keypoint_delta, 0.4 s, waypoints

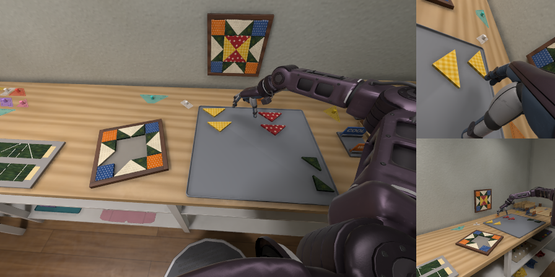R 145 441 495, -1 100 -1, -75 0 66, 81, tips 12 -8 104, 20 87 105, 5 87 105, -8 33 55, -18 33 50. Base. Head -17 52. Camera 521, 0 78 62, 100 0 0

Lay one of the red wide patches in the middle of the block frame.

R605526533504501512498501490i500499500m500500499r500500500l500500500 B500500500
